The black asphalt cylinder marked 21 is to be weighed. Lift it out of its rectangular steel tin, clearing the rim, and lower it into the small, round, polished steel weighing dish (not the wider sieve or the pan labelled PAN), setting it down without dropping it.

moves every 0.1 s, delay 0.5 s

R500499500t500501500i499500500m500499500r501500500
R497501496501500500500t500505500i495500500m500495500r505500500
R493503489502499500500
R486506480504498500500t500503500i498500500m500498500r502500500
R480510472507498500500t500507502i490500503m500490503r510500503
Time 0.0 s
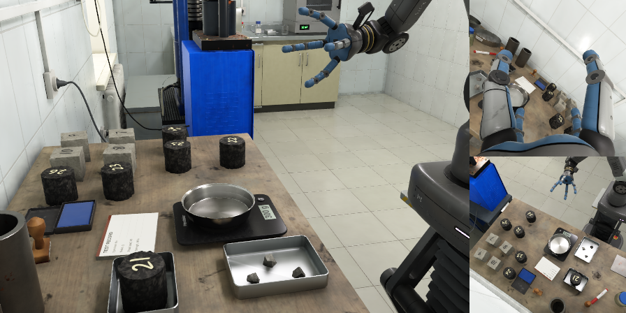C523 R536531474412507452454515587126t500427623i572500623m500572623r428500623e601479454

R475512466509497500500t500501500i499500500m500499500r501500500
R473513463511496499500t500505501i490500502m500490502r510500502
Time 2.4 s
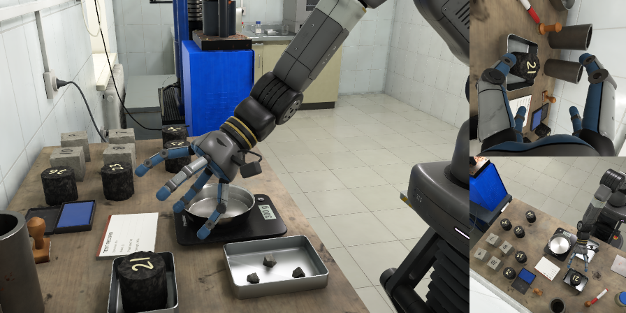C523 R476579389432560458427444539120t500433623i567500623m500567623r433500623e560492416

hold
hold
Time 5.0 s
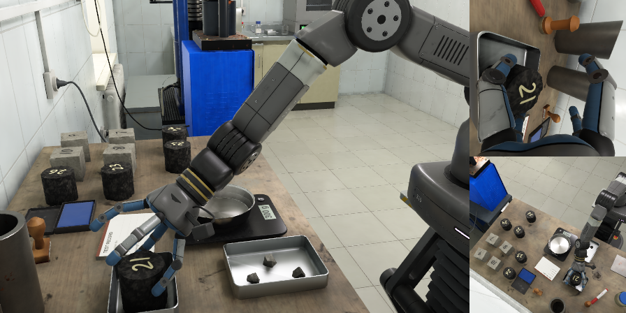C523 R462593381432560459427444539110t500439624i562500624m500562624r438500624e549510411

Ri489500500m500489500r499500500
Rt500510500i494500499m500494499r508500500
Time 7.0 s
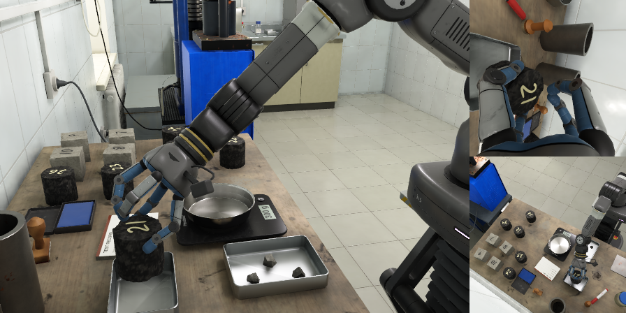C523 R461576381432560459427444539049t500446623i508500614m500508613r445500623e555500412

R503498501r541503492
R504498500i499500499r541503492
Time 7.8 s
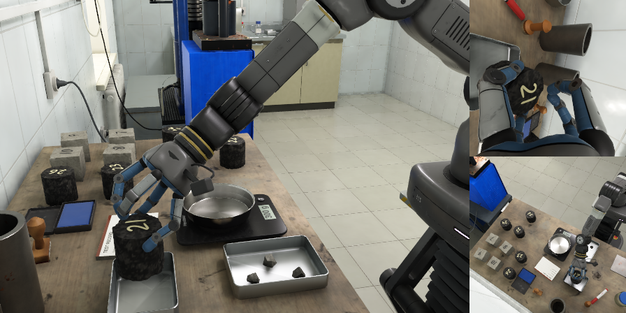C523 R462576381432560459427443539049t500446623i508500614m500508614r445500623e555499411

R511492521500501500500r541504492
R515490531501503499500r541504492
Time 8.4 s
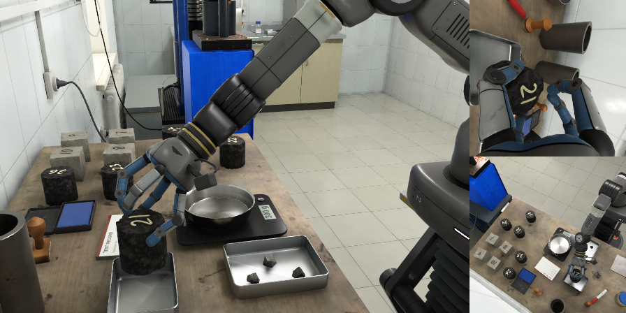C523 R464575386431560459427443539049t500446623i508500614m500508614r445500623e557497414

R521497543501509499500r541505492
R521498543500509499500r541506492
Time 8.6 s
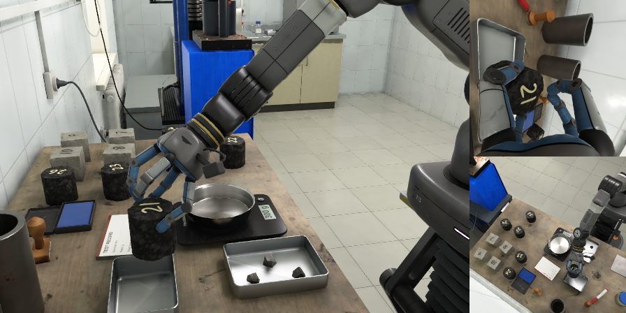C523 R467573394430560462429444541049t500446623i508500614m500508614r445500623e559493417

R521499543500509500500r541506492
R520501543501509500500r541506492
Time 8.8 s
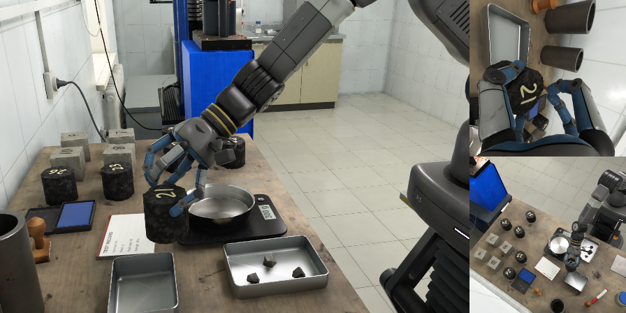C523 R471572403428560466432443546049t500446623i508500614m500508614r445500623e562490421

R519504541501508499500r541506492
R517507536500506499500r541506492
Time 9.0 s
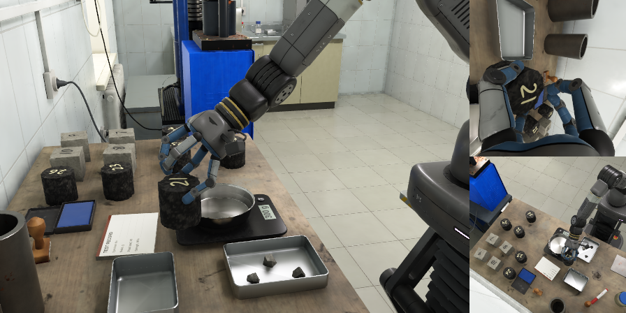C523 R476571416425561473436443551049t500446623i508500614m500508614r445500623e565487424

R514508528500504500500r541506492
R510507519r541506492
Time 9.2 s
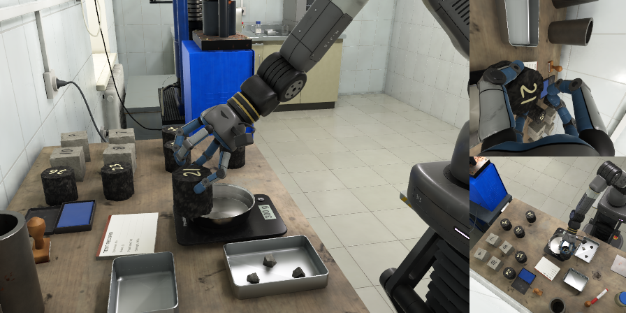C523 R479572423424560477438443555049t500446623i508500614m500508614r445500623e568486428

R507504511t499528497r541507493
R504501504r541507493
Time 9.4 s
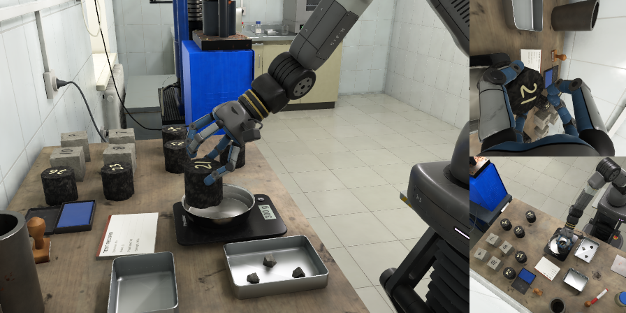C523 R484573434422561483442443559049t500446623i508500614m500508614r445500623e569485431

Rt499527497r541507492
Rt499527497r541507492
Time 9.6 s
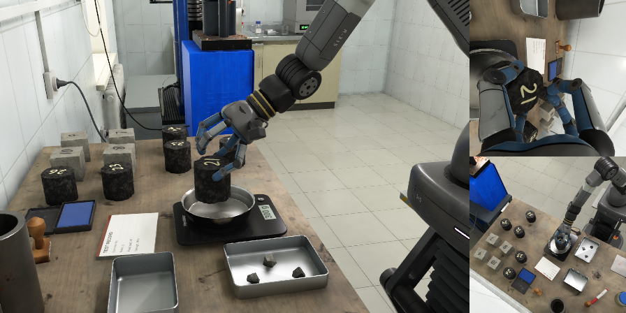C523 R486575439422560484444443560049t500446623i508500614m500508614r445500623e569486434

Rt499527497r541507492
Rt499527497r541507492
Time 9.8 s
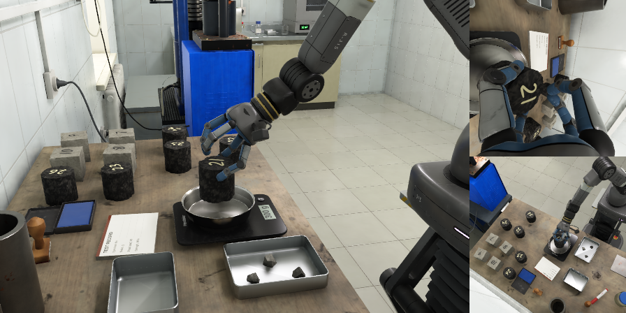C523 R487577442422560484444443560049t500446623i508500614m500508614r445500623e569486436

Rt499527497r541507492
R501497500t499527497r541507492
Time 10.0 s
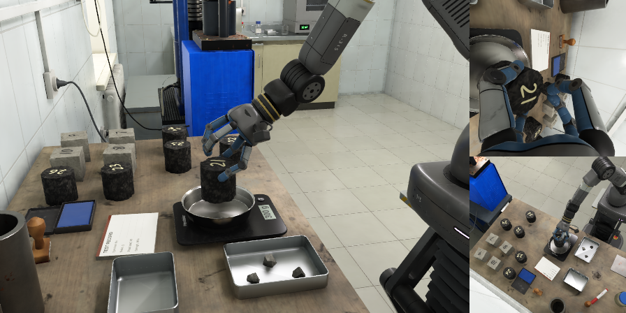C523 R487577442422560484444443560049t500446623i508500614m500508614r445500623e569487436

Rt499527497r541507492
Rt499527497r541507492
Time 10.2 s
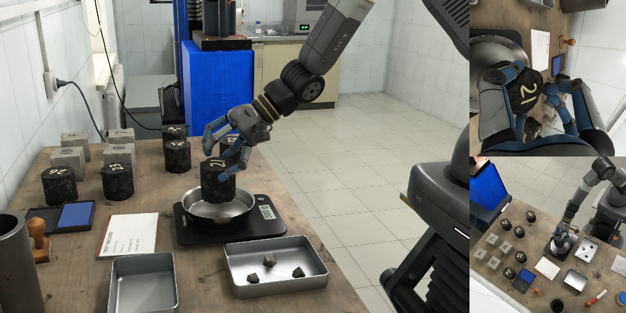C523 R487577442422560484444443560049t500446623i508500614m500508614r445500623e569487436

Rt499527497r541507492
Rt499527497r541508492
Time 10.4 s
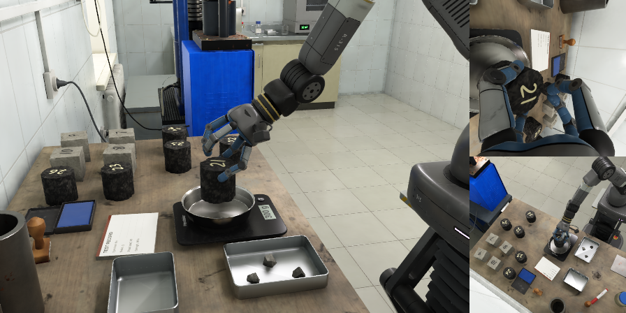C523 R487577442422560484444443560049t500446623i508500614m500508614r445500623e569487436

R502498500t499527497r541508492
R502500500t499527497r541508492
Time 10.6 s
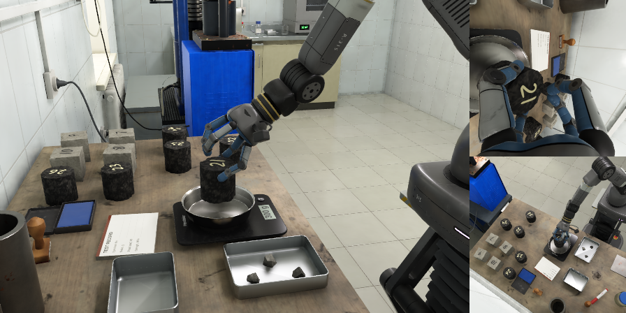C523 R487577442422560484444443560049t500446623i508500614m500508614r445500623e569487436

R502502500t499526497r541508492
R502503500t499526497r540508492
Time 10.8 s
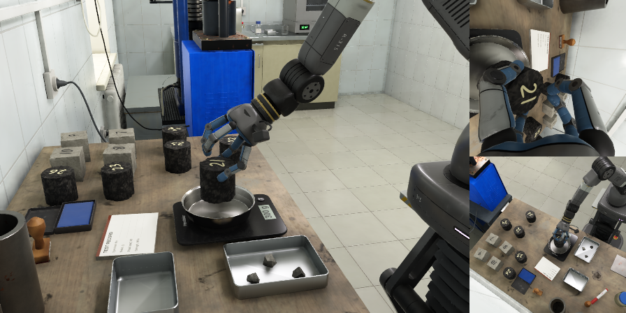C523 R487577442422560484444443560049t500446623i508500614m500508614r445500623e569487436

R502503500t499526497r540508492
R502503500t499526497r540508492
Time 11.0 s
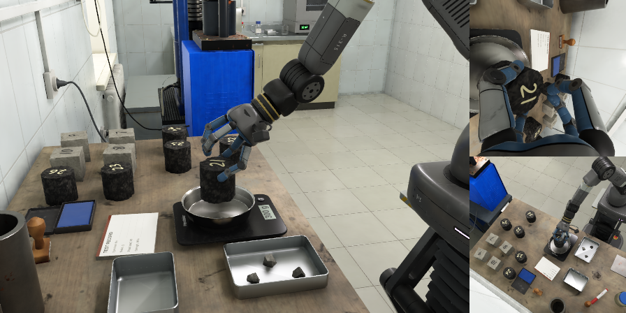C523 R487577442422560484444443560049t500446623i508500614m500508614r445500623e569487436

R502503500t499526497r540508492
R501503500t499526497r540508492
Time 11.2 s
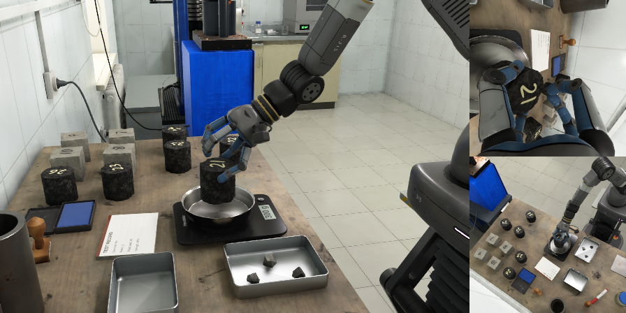C523 R487578442422560484444443560049t500446623i508500614m500508614r445500623e568487436

R501503500t499526497r540508492
R502503500t499526497r540508492
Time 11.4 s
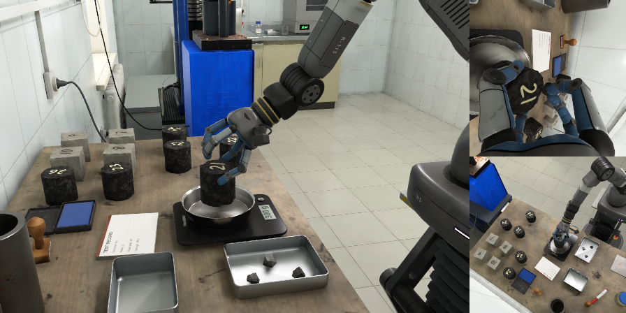C523 R487579442422560484444443560049t500446623i508500614m500508614r445500623e568488436

R502503501t499526497r540508492
R502503501t499526497r540509492
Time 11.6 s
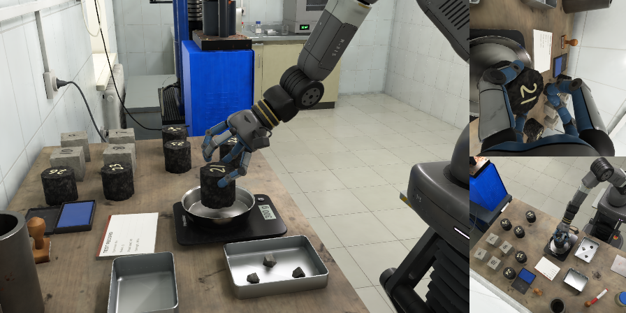C523 R487581442422560484444443560049t500446623i508500614m500508614r445500623e567489437

R502503500t499526497r540509492
R502503500t499526497r540509492
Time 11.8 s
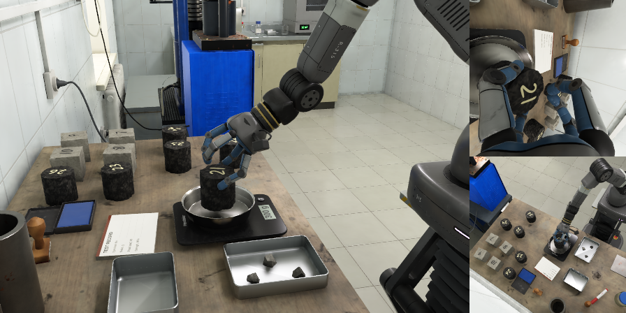C523 R487582442422560484444443560049t500446623i508500614m500508614r445500623e566489437

R502502500t499526497r540509492
R502502500t499525498r540509492
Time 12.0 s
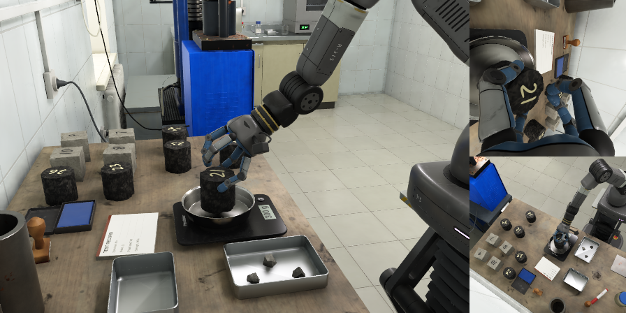C523 R487584442422560484444443560049t500446623i508500614m500508614r445500623e565490437

R502503500t499525498r540509492
R501503500t499525498r540509492
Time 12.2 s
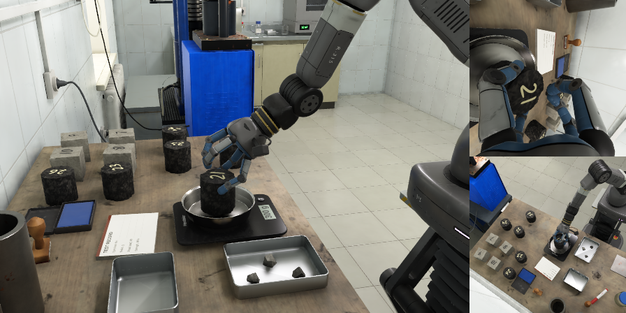C523 R487585442422560484444443560049t500446623i508500614m500508614r445500623e565491437

R502497500t499525497r540509492
Rt499525497r540509492
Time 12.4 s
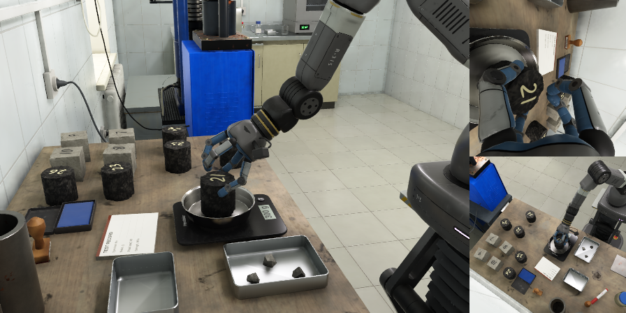C523 R487586442422560484444443560049t500446623i508500614m500508614r445500623e564492438

Rt499525498r540509492
Rt499526498r540509492
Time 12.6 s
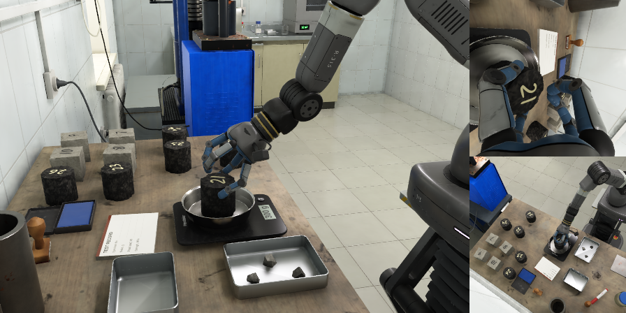C523 R487587442422560484444443560049t500445623i508500614m500508614r445500623e563492438

Rt499526498r540509492
Rt499526498r540509492
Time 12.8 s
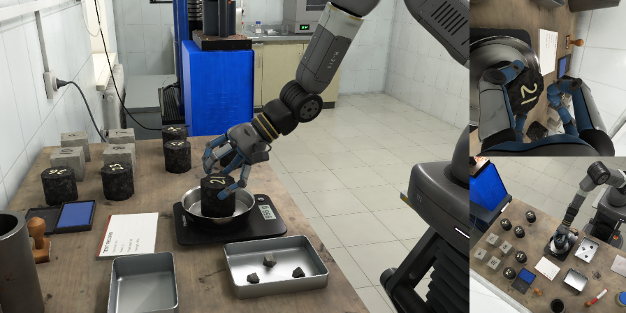C523 R487586442422561485444443560049t500445623i508500614m500508614r445500623e564492438

R501499500t499522499r535508495
Rt499509501r515503500
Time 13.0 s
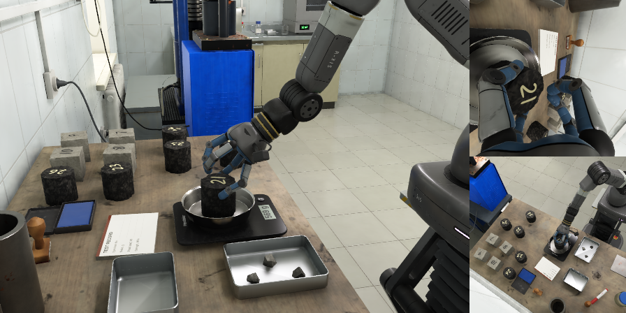C523 R487586442422561484444443560050t500445623i508500614m500508614r445500623e564492438

Rt500499500i501500500m500501500r499500500
Rt500497500i503500501m500503501r497500500
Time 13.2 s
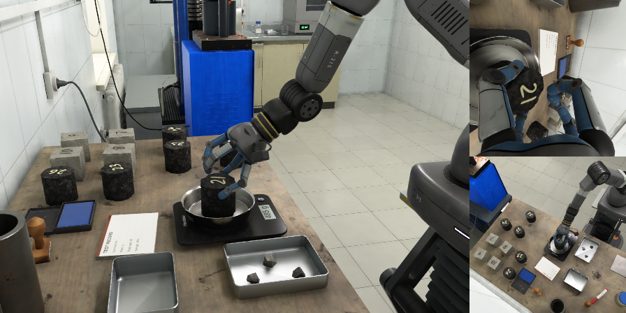C523 R487586442422561484444443560049t500445623i508500614m500508614r445500623e564492438

Rt500496500i505500501m500505501r496500500
Rt500489499i527500507m500528507r487500500
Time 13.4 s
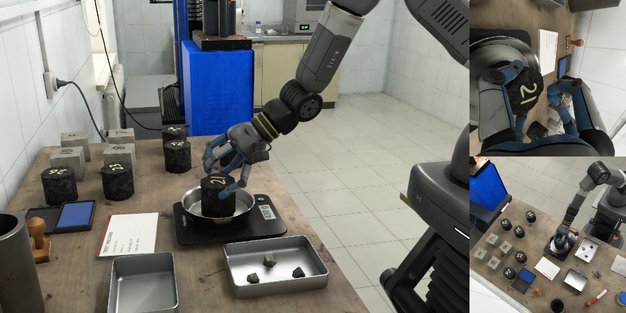C523 R487586442422560484444443560050t500445623i508500614m500508614r445500623e563492438

Rt500481498i549500510m500549510r483500499
R501499501t500486500m500544508r487500500
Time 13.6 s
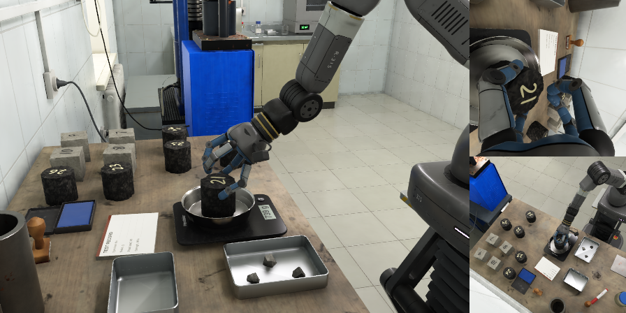C523 R487586442422560484444443560051t500444623i508500614m500508614r444500623e563492438

Rt500496500i535500502m500535502r496500500
Rt500506501i518500498m500518498
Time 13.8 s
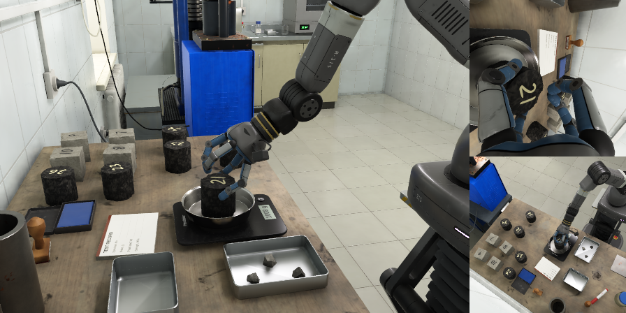C523 R487586441422561484444443560055t500442623i510500614m500510614r441500623e564492438

Ri510500498m500510498r506500500
R504494501t500504500i505500499m500505499r507500500
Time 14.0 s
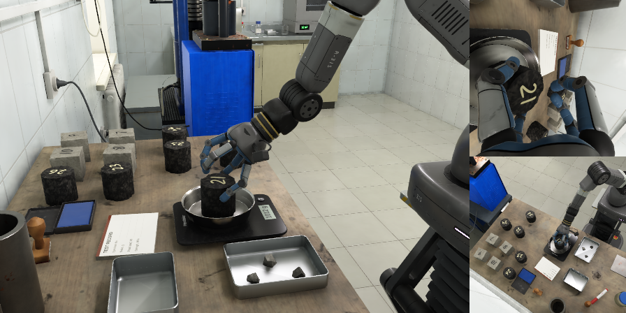C523 R487586441422561484444443560084t500432622i530500621m500530622r431500623e564492438

R508487501t500503500
R514479502
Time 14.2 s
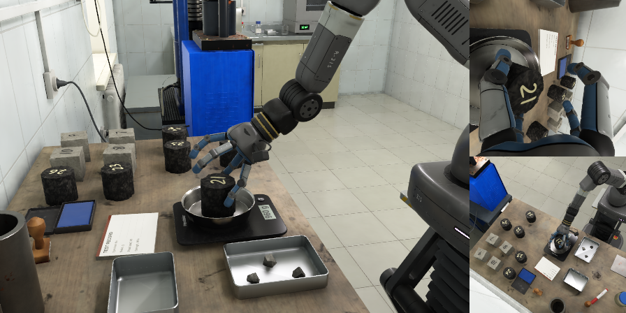C523 R487586442422561485444443560119t500427623i559500625m500559625r426500623e564492438

R519472503t500498500i504500500m500504500r497500500
R525468505t500494500i507500500m500506500r494500500
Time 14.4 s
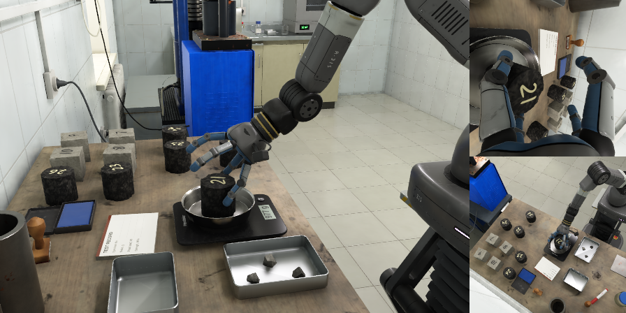C523 R487586442422561485444443560120t500431623i564500624m500564624r428500623e564492438

R531466506
R533468506i503500500r497500500
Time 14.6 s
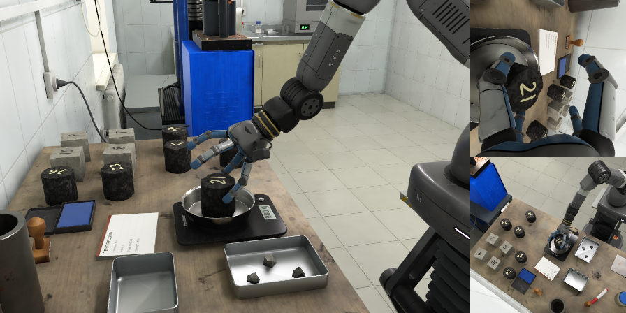C523 R488584442422561485444443560120t500432623i566500623m500566623r433500623e565490437

R531472506
R524478505
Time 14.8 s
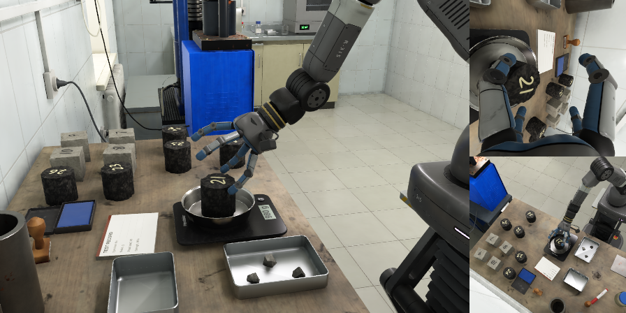C523 R494576443422561485444443560123t500432623i568500623m500569623r432500623e571485437

R517484503
R509491502
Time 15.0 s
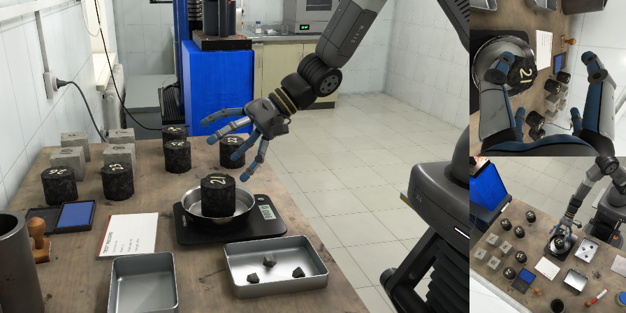C523 R499571444422561485444443560126t500428623i573500623m500572623r428500623e579480435

hold
R501499501
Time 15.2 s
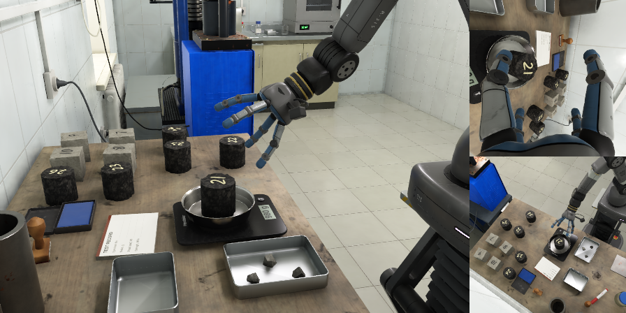C523 R506564445422560485444443560126t500427623i573500623m500573623r427500623e587476433

hold
hold
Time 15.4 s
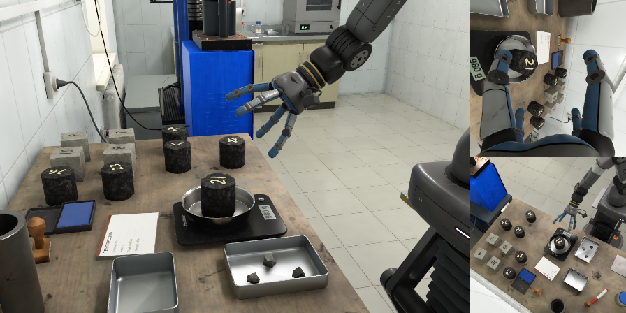C523 R510561446422560485444443560126t500427623i573500623m500573623r427500623e591474432

hold
hold
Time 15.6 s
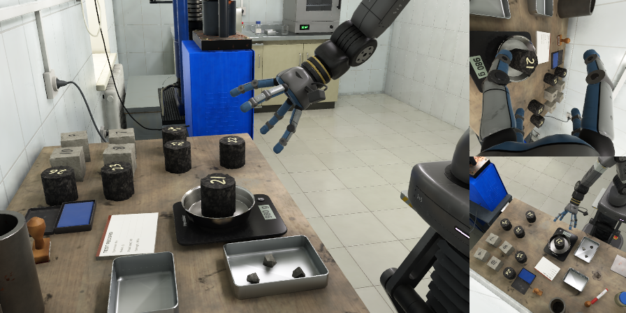C523 R510560446422561485444443560126t500427623i573500623m500573623r427500623e592473431

hold
hold
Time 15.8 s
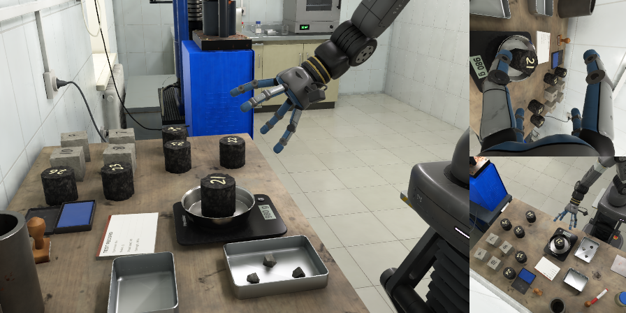C523 R510560446422561485444443560126t500427623i573500623m500573623r427500623e592473431

hold
hold
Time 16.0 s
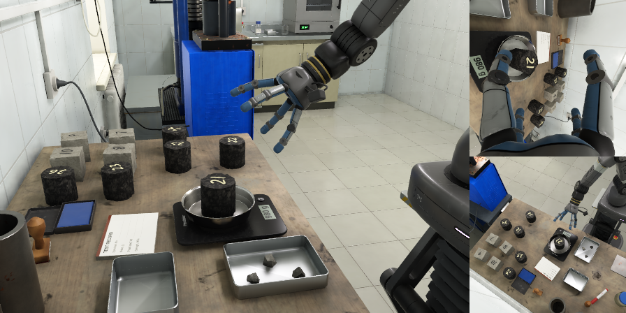C523 R510560446422561485444443560126t500427623i573500623m500573623r427500623e592473431

hold
hold
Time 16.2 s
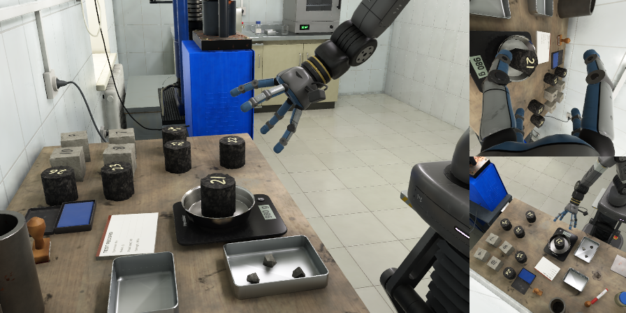C523 R510560446422561485444443560126t500427623i573500623m500573623r427500623e592473431

hold
hold
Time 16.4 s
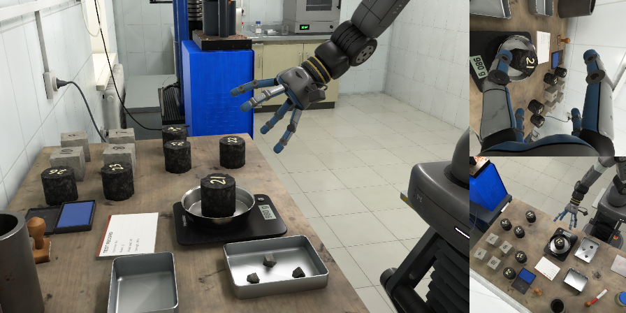C523 R510560446422561485444443560126t500427623i573500623m500573623r427500623e592473431

done
